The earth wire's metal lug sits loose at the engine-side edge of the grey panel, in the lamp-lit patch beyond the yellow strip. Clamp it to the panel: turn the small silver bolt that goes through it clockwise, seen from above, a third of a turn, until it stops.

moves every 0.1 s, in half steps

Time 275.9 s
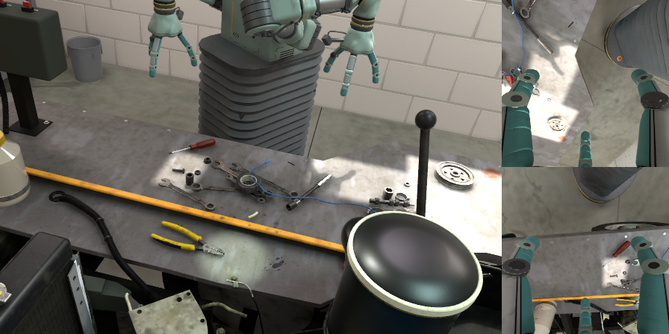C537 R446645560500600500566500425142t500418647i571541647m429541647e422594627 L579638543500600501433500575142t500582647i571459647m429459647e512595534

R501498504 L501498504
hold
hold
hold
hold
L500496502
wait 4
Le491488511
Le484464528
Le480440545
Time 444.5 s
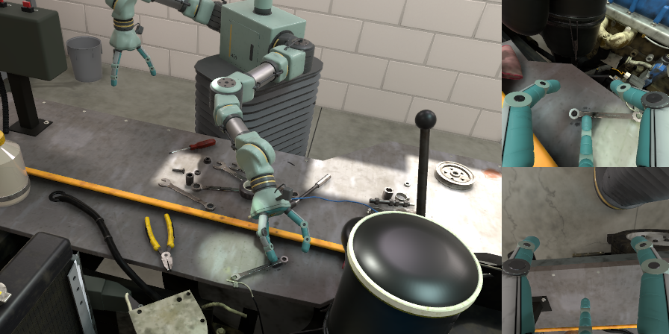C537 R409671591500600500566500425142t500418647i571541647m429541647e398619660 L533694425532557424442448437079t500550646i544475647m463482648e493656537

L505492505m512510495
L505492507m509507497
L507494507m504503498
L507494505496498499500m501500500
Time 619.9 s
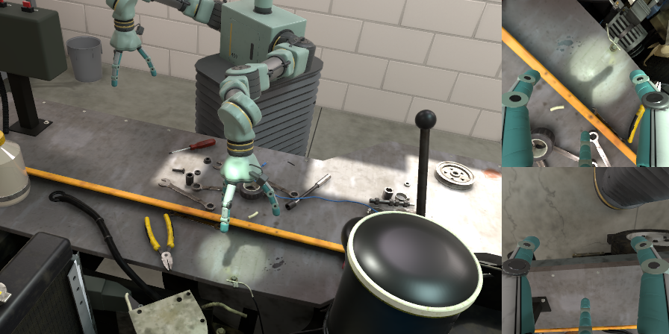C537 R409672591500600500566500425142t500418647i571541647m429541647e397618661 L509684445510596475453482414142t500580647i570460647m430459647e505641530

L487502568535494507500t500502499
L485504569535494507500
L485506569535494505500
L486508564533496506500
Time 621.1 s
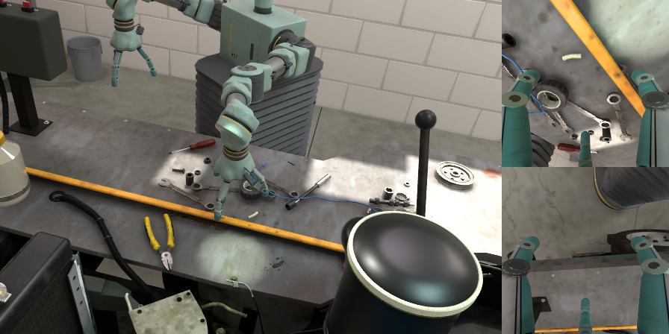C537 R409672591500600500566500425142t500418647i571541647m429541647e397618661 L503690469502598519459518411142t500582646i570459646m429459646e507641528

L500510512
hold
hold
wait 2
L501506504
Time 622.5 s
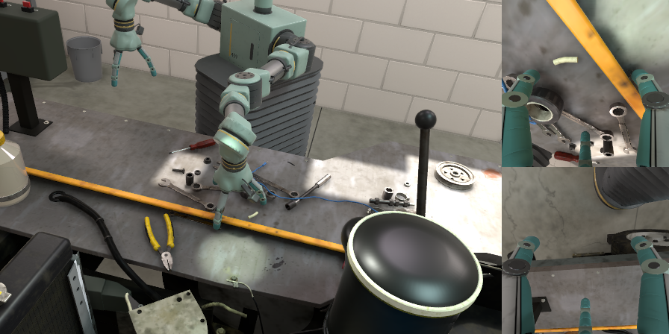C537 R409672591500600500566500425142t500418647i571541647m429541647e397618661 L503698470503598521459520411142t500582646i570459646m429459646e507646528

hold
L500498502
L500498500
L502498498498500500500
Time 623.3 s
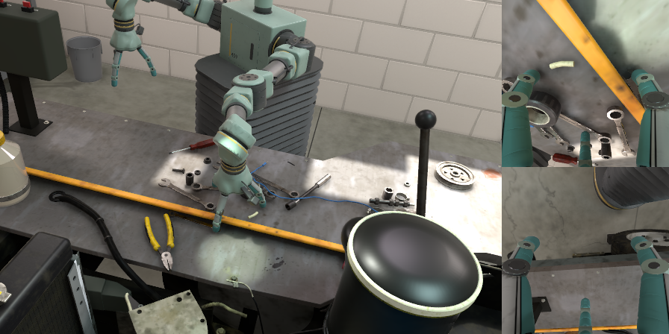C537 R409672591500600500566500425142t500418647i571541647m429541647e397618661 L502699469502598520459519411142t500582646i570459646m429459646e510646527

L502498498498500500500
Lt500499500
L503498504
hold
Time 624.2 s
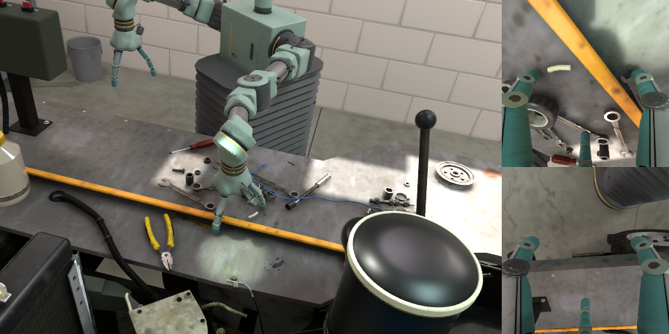C537 R409672591500600500566500425142t500418647i571541647m429541647e397618661 L502699467502598519459518411142t500582647i570459646m429459646e512646525

hold
hold
hold
L501498508
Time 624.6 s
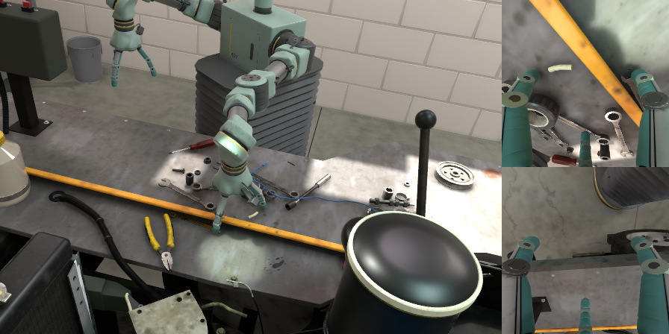C537 R409672591500600500566500425142t500418647i571541647m429541647e397618661 L502699467502598519459518411142t500582647i570459646m429459646e511646526

hold
hold
L501494508
L501488508
L503478508
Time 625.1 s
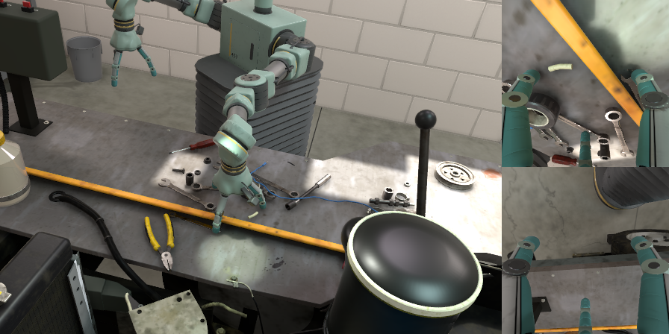C537 R409672591500600500566500425142t500418647i571541647m429541647e397618661 L502699468502598519459518411142t500582647i570459646m429459646e511646526

L503470508
L503474508
hold
hold
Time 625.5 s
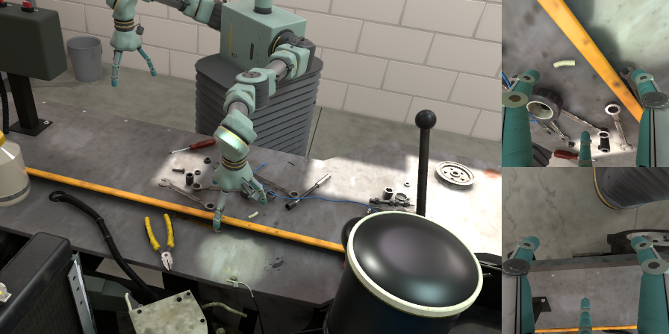C537 R409672591500600500566500425142t500418647i571541647m429541647e397618661 L503696468502598519459519411142t500582647i570459646m429459646e511644526

hold
hold
L499480496492502497500t500492500i492505500m508505500
L500464486483502494500t500488500i489506500m511506500
L499452478477504491500t500489500i490506500m510506500
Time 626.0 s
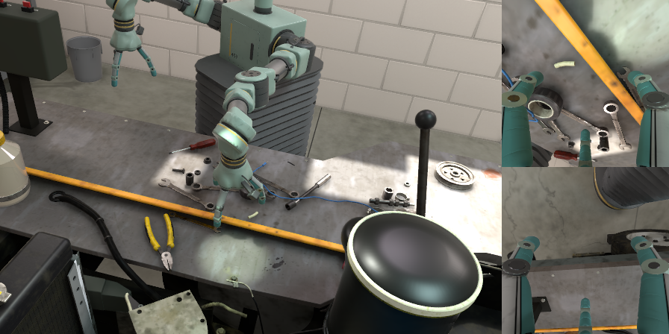C537 R409672591500600500566500425142t500418647i571541647m429541647e397618661 L502693466504599516458516411132t500575647i563463647m436463647e510643527

L499452476475504491500t500491500i490506500m510506500
L498458472475504491500t500494500i490506500m510506500
L496466470472504490500t500495500i496502500m504502500
L498476468472504490500t500495500i496502500m504502500
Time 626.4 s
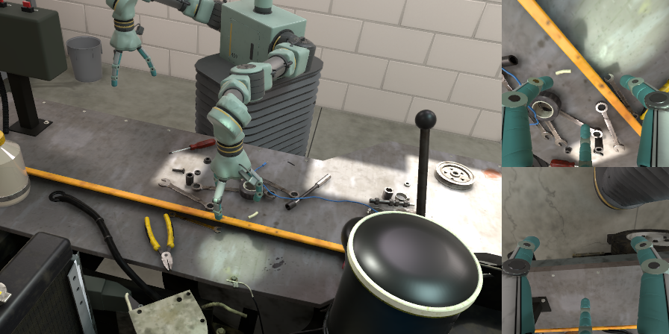C537 R409672591500600500566500425142t500418647i571541647m429541647e397618661 L502687461509600502457506410109t500565647i553470647m447469647e507640529

L498482468472504490500t500493500m503502500
L496488466474504489500t500499500i491505500m509505500
L498494466475504491500i498501500m502501500
L495500464475504491500t500501500i498501500m502501500
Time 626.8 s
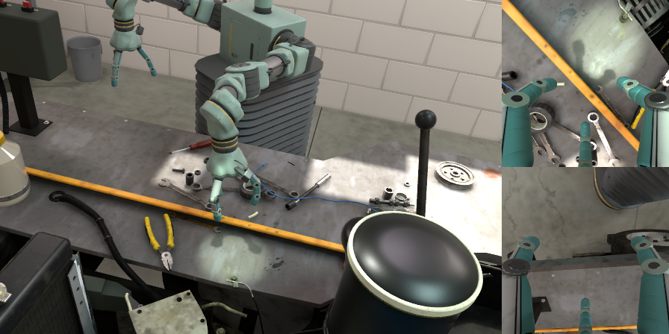C537 R409672591500600500566500425142t500418647i571541647m429541647e397618661 L502685455514598489455496411099t500561647i548472647m452472647e504640530

L497506462475504491500t500497500i503499500m497499500
L495512460474506489500i502499500m498499500
L494522458472506490500
L494528458472504490500
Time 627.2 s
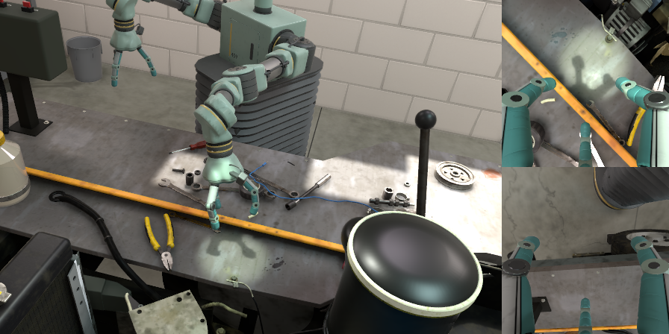C537 R409672591500600500566500425142t500418647i571541647m429541647e397618661 L501686447519595474452486413100t500559647i550471647m450471647e502644531

L495530460475504491500
L496522472483502494500
L500510488490502497500
L502502500
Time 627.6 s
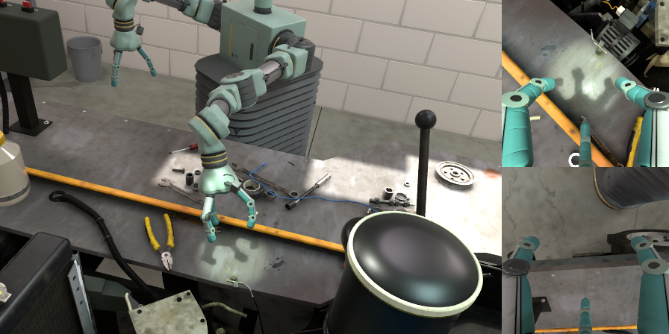C537 R409672591500600500566500425142t500418647i571541647m429541647e397618661 L500691440523590462450478417100t500559647i550471647m450471647e502648531

hold
hold
hold
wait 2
L503496504
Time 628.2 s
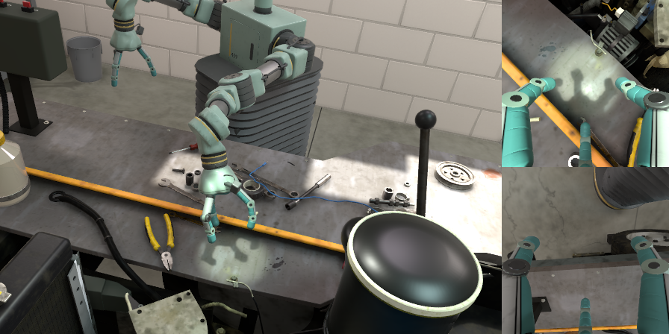C537 R409672591500600500566500425142t500418647i571541647m429541647e397618661 L500692440523589461449477417100t500559647i550471647m450471647e501649531

hold
L503494504
hold
hold
hold
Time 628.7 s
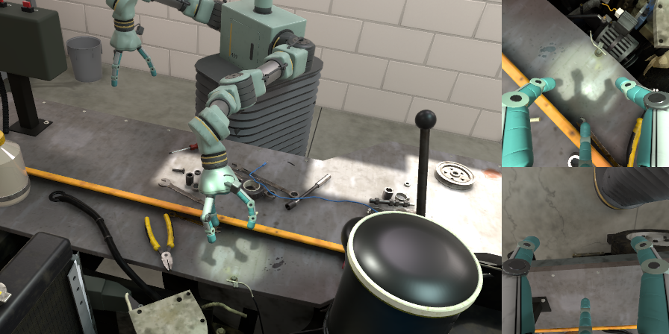C537 R409672591500600500566500425142t500418647i571541647m429541647e397618661 L500691440523589461449477417100t500559647i550471647m450471647e502648531

L503506506
L503516506
L503522506
L503520504
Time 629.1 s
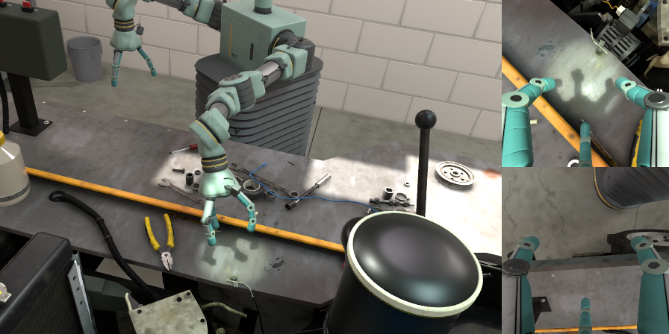C537 R409672591500600500566500425142t500418647i571541647m429541647e397618661 L500694440523589461449477417100t500559647i550471647m450471647e501650531

L503516504
L503514504
L506508503
L510504503
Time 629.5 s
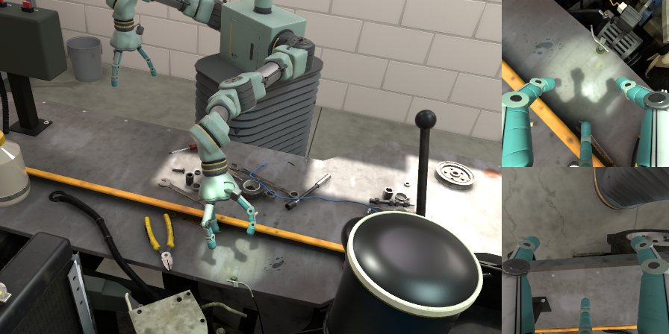C537 R409672591500600500566500425142t500418647i571541647m429541647e397618661 L500696439523589461450477417099t500559647i550471647m451474647e502651531

L518502500500504500500m498497500
L526502495500506498500m498496500
L537500489500508498500m497495500
L545500486498508498500
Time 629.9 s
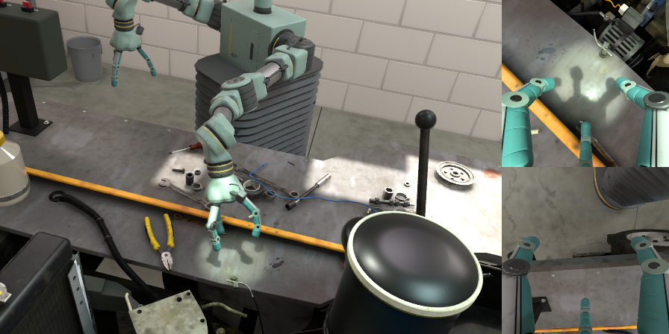C537 R409672591500600500566500425142t500418647i571541647m429541647e397618661 L504696438522590461447477418098t500559647i550471647m452473647e503651530

L550500483498510500500m496495500
L554502483498510500500m496495500
L556502480500510500500m495496500
L556502479498508498500m495496500
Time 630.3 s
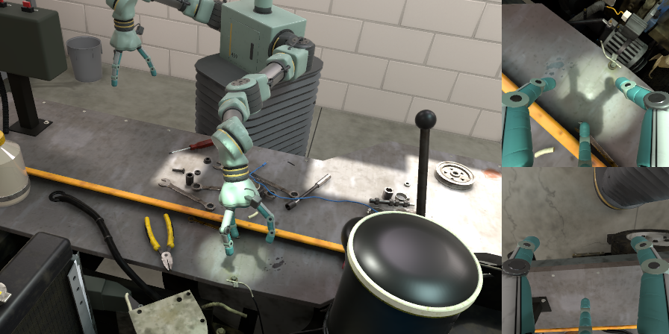C537 R409672591500600500566500425142t500418647i571541647m429541647e397618661 L511696435520590460444477420099t500559647i550471647m452471646e506651528

L549502477498508498500
L541502476496510499500m495497500
L522498471491512495500
L504496467483514492500m495497500
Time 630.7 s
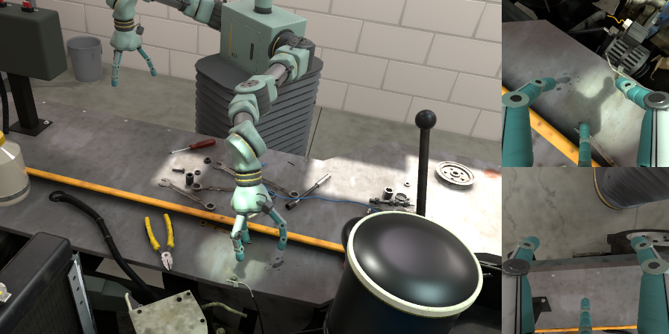C537 R409672591500600500566500425142t500418647i571541647m429541647e397619661 L518696430518589457439476425100t500558647i550471647m450470646e512650525

L481494462476516489500
L465492462470518490500m495499501
L453492464468518490500
L447492465468518490500
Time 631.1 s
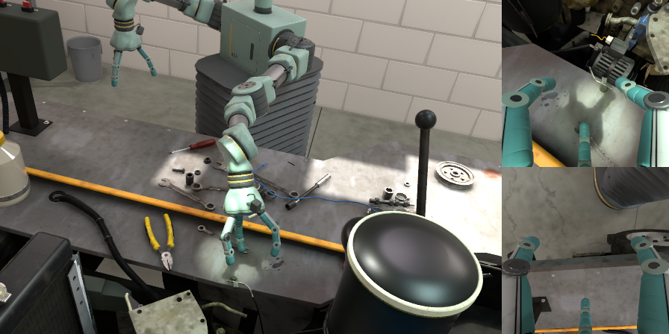C537 R409672591500600500566500425142t500418647i571541647m429541647e397619661 L513694423518580443431470435100t500558647i550471647m451470647e510652526

L441492469468518490500m493499500
L438492472469518492500m493499500
L435494478471518494500
L431494483471518494500m493499499
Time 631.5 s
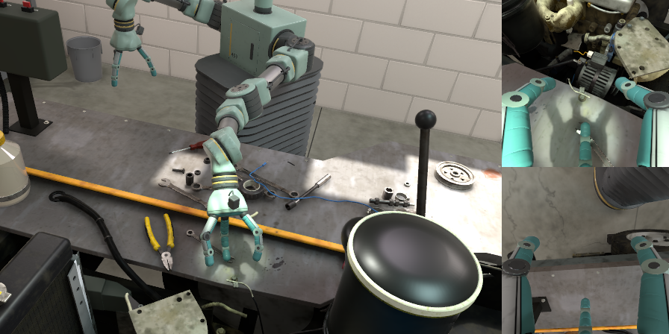C537 R409672591500600500566500425142t500418647i571541647m429541647e397619661 L503693418515569430423463447100t500558647i550471647m450471647e506655528

L432496489475518495500
L433496495477518497500m494498499
L437496498482518498500
L446496501486518498500
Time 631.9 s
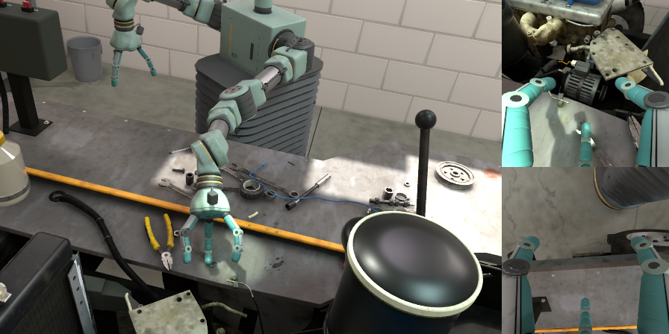C537 R409672591500600500566500425142t500418647i571541647m429541647e397618661 L492692415509560421418460460100t500558647i550471647m449472647e502658531

L456498502492518499500
L470498504496518501500m495497499
L482498504
hold
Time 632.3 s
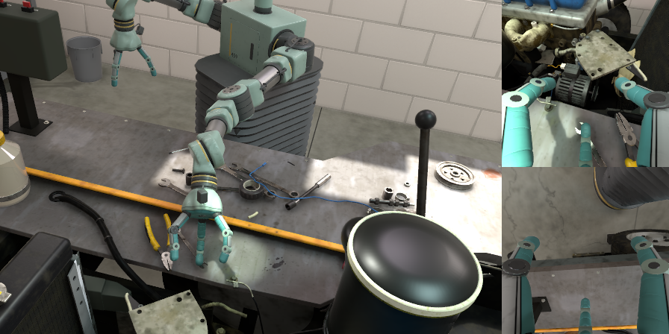C537 R409672591500600500566500425142t500418647i571541647m429541647e397618661 L487691415502559419415459468101t500558647i550471647m449471646e501659532

Lm496497500
hold
hold
L503500504502508500500
L504500501504514499500
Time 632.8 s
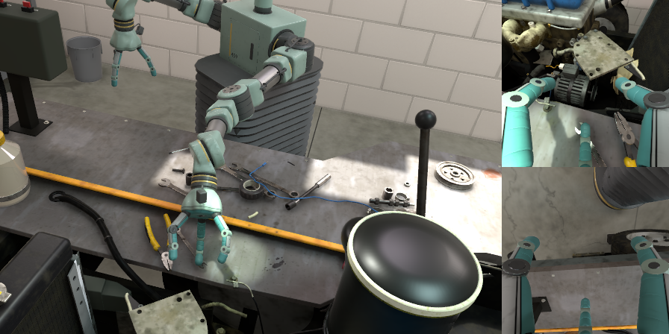C537 R409672591500600500566500425142t500418647i571541647m429541647e397618661 L486692415501559419414459470101t500558647i550471647m449471647e501659532

L508500501504524499500m496498500
L512500500502532500500
L514500500500538500500
L514500500498542500500
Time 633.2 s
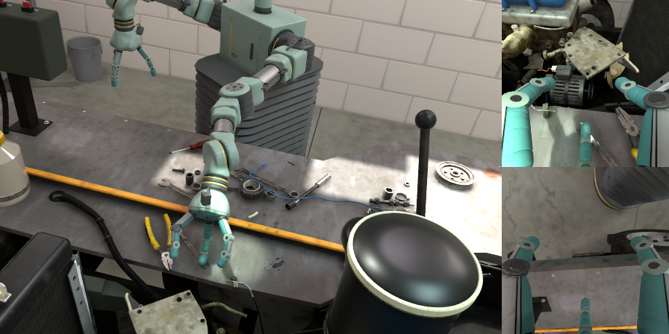C537 R409672591500600500566500425142t500418647i571541647m429541647e397618661 L487692415487560422410459484100t500558647i550471647m450472647e501657531

L514500500498544500500
L516498500498544500500m496496500
L516498498498546498500m496496499
L516498500498544500500
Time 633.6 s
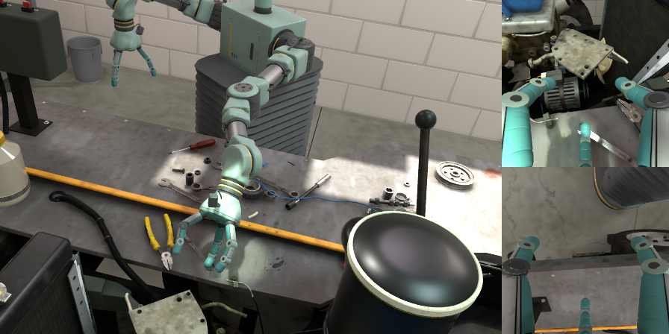C537 R409672591500600500566500425142t500418647i571541647m429541647e397618661 L489692414468560427409460507100t500558647i550471647m450471647e506655529

L514498500498542500500m496496499
L512498502498536500500
L511496505496528501500
L509496505496520503500m495496500
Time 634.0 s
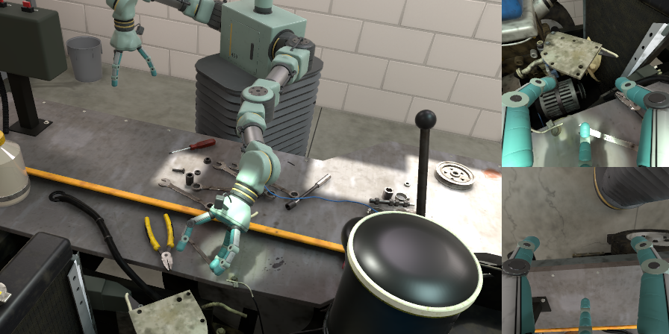C537 R409672591500600500566500425142t500418647i571541647m429541647e397619661 L490692414454559434412460525100t500558647i550471647m451471646e516654524

L505492505
L503488506m495497500
L501478506
L503472506
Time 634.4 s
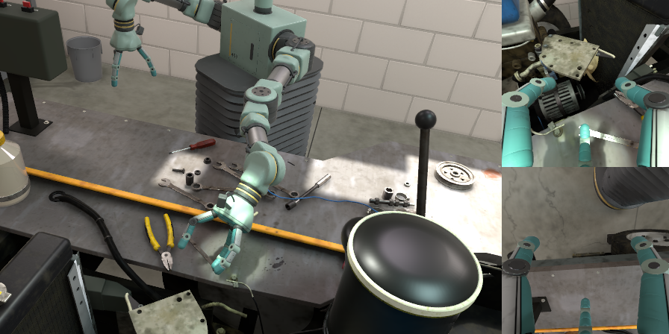C537 R409672591500600500566500425142t500418647i571541647m429541647e397619661 L491691414452559435413459528102t500558647i550471647m447468647e518654523

L501474506m499501500
Lm503503500
hold
L501494506m503502500
hold
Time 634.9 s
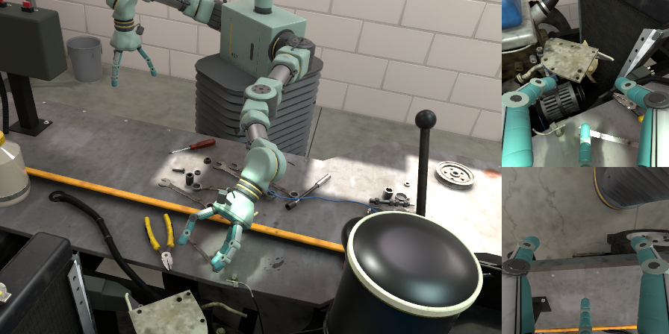C537 R409672591500600500566500425142t500418647i571541647m429541647e397618661 L491688414452558435413459528101t500558647i550471647m449470646e517652523

Lt500500499
L496492513502494498500
L488486528510482497500
L477482541515472494500
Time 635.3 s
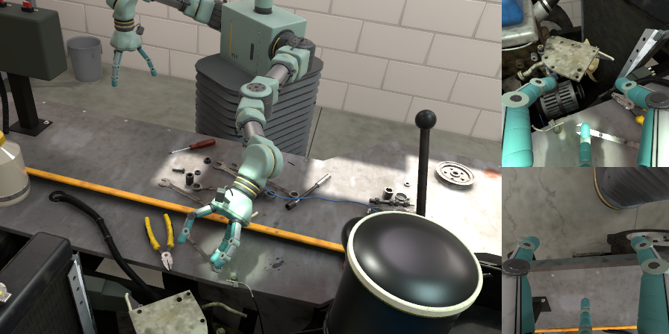C537 R409672591500600500566500425142t500418647i571541647m429541647e397618661 L490687416456561434411459522101t500558646i550471647m449471646e514652525

L473478552519464493500
L469480555521462493500
L469486553521460493500
L466492551523460491500
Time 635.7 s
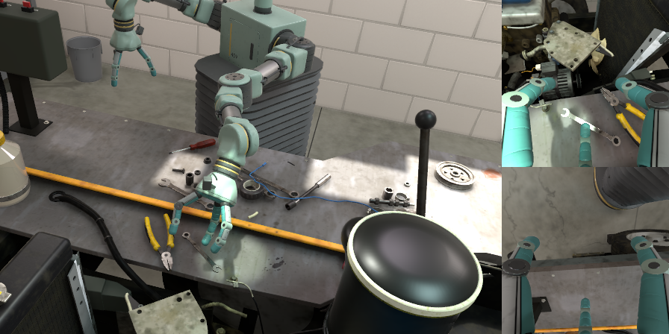C537 R409672591500600500566500425142t500418647i571541647m429541647e397618661 L485685424472570434408461498101t500558646i550471647m449471646e500649532

L464500549523460491500
L464504545521460491500
L465510541519462493500
L468512534517468494500
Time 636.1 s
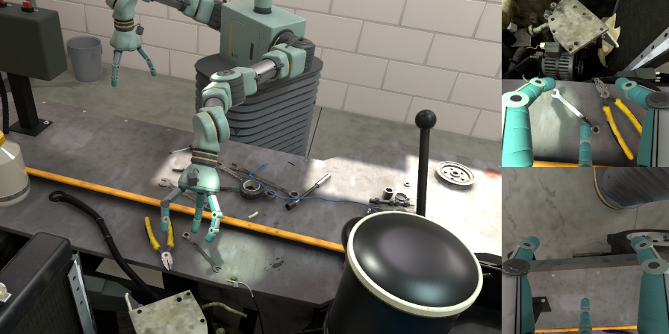C537 R409672591500600500566500425142t500418647i571541647m429541647e397618661 L479687431490579439409468473101t500558646i550471647m449471646e494649536

L475512527514472496500
L483512520510480497500
L488510516506488499500
L492506513
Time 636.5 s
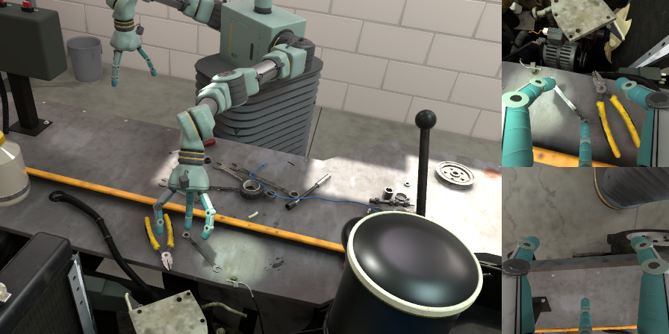C537 R409672591500600500566500425142t500418647i571541647m429541647e397618661 L476690433498582443412471462101t500558646i550471647m449471646e496649535

L495502511
L499498508500500500500
hold
hold
L504504503498496500500
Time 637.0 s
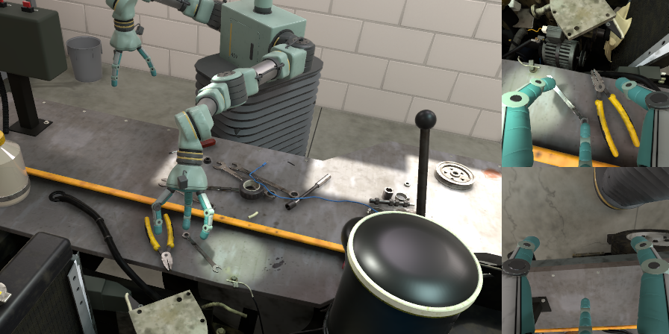C537 R409672591500600500566500425142t500418647i571541647m429541647e397618661 L475690434498582443412471461101t500558646i550471647m449471646e496649535

L504512503498492500500
L504518503496490501500
L504518503498488500500
L505514505
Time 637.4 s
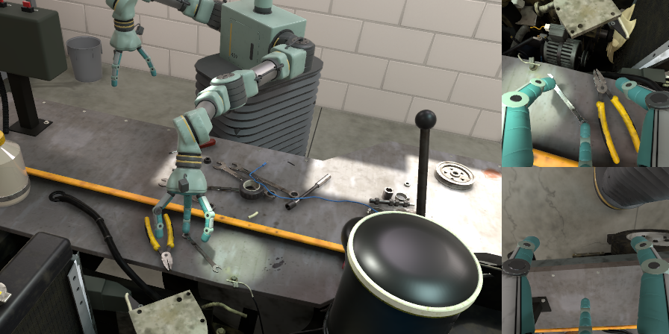C537 R409672591500600500566500425142t500418647i571541647m429541647e397618661 L476693434501582442414470457101t500558646i550471647m449471646e495652535

L505510505
L507504507502500500500
L507502509504504499500
L511502511508510499500
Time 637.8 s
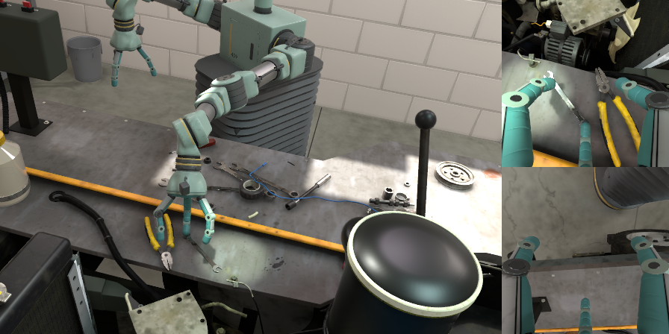C537 R409672591500600500566500425142t500418647i571541647m429541647e397618661 L476694434502582443415471456099t500558646i550471647m451472646e496652535

L514504512512516500500
L516504512514520500500
L518504514514522500500m498498500
L524504515516528498500
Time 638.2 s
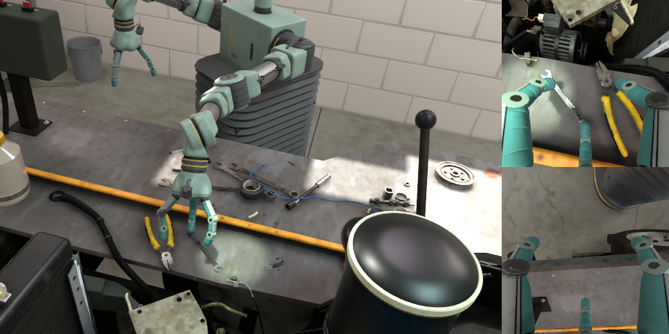C537 R409672591500600500566500425142t500418647i571541647m429541647e397618661 L478695435496586449411474463099t500558646i550471647m452473646e498651534

L531506518518536498500m497497501
L537506517516542496500
L538504515512546496500m496496501
L538502513506546497500m495496500
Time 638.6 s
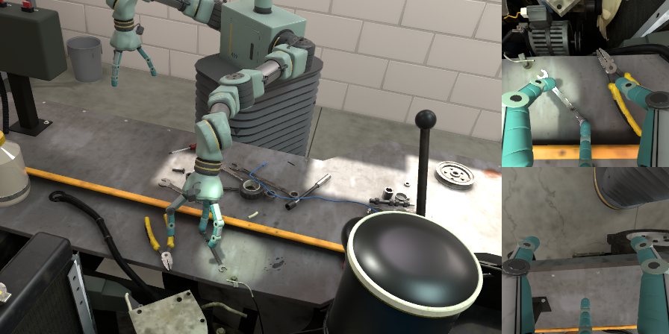C537 R409672591500600500566500425142t500418647i571541647m429541647e397618661 L483696438488591459404479481098t500558646i550471647m452473647e501649531

L536502509502546500500
L535502507500546500500m495496499
L535502505500546500500
L531500504498540500500m492494499
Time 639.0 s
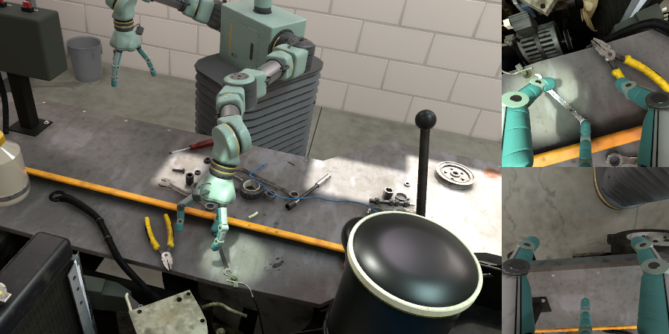C537 R409672591500600500566500425142t500418647i571541647m429541647e397618661 L488697439478591465402479506097t500558646i550471647m454474647e504648530

L527500505498532500500m490493499
L519500504498522500500
L513498504500514500500m489493498
L508494503m488493498
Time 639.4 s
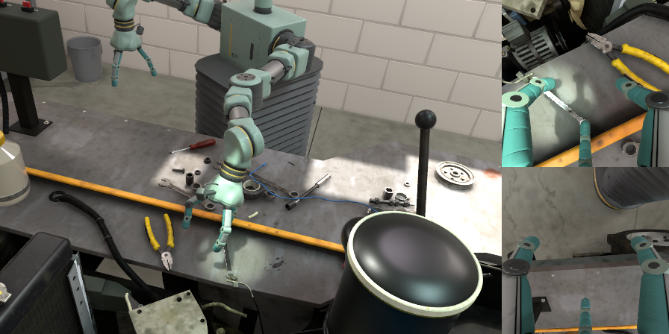C537 R409672591500600500566500425142t500418647i571541647m429541647e397618661 L491696439473591468404479520097t500558646i550471647m454473647e507647528

L506488503m488493498
L504480503m488493498
L503472504
L503474506m491497498
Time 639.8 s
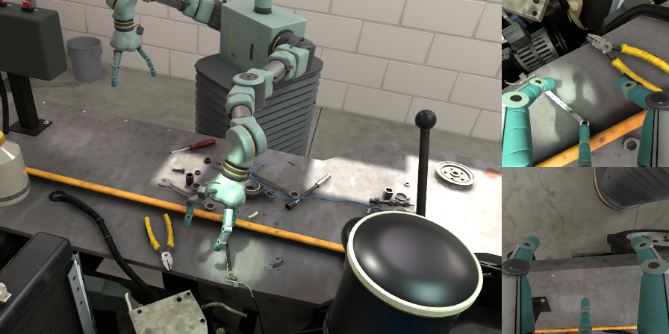C537 R409672591500600500566500425142t500418647i571541647m429541647e397618661 L491695438473591470405479522103t500558646i550471647m447468647e509646527

L501482504m498501499
Lm506504501
Lm508505502
hold
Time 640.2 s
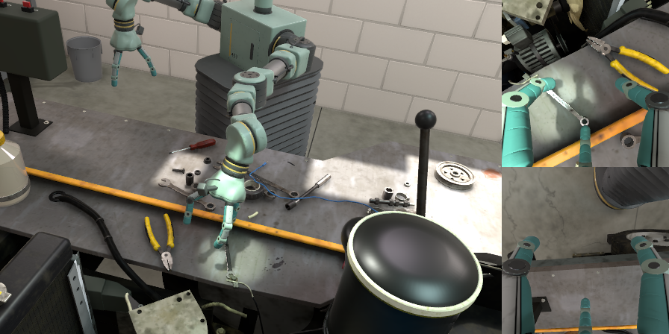C537 R409672591500600500566500425142t500418647i571541647m429541647e397618661 L491693438473591469405479522103t500558646i550471647m446469646e509645527

hold
Lm502501500
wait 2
L501496504
hold
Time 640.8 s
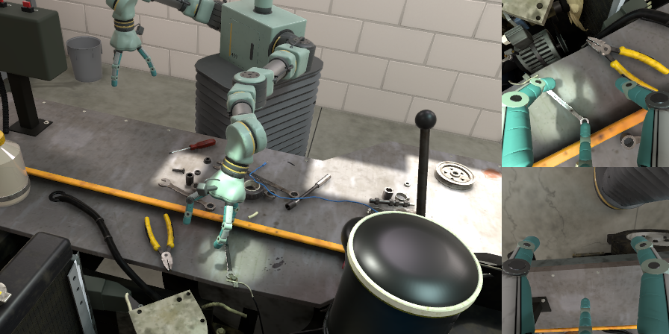C537 R409672591500600500566500425142t500418647i571541647m429541647e397618661 L491693438473591469405479522100t500558646i550471647m450471647e509645527

hold
hold
L504496503501486504500t500496501i497502500m503502500
L506496501501472508500t500488501i490506500m510506500
L508496499503460510500t500489500m510506500
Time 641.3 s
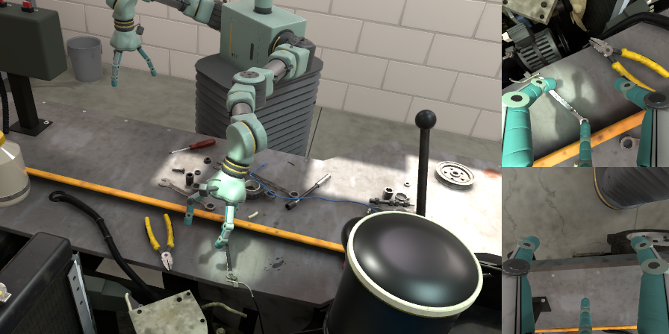C537 R409672591500600500566500425142t500418647i571541647m429541647e397618661 L492693438473591468404477516093t500554647i547473647m453473647e509645527

L510498497504456512500t500492499i490506498m510506498
L510500497504454514500t500495499i490506492m510506492
L512502496504454514500t500491493i490506489m510506489
L512502496504456512500t500489490i489506488m511506488
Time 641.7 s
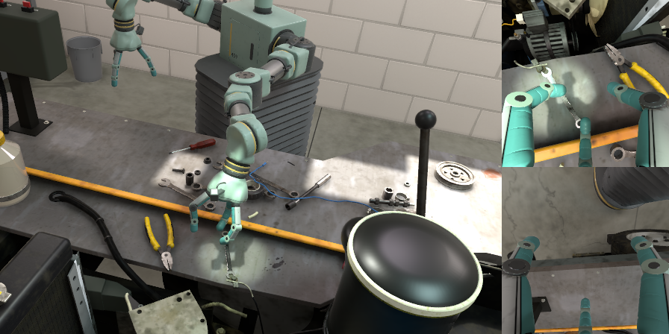C537 R409672591500600500566500425142t500418647i571541647m429541647e397618661 L493693436475590463405470490064t500543645i533481640m467481640e506646528

L510502497506456511500t500487488i490506493m510506493
L510502497506456511500t500489492i490506496m510506496
L510502497504456514500i491505499m509505499
L510502497504456514500t500496498i495503499m505503499
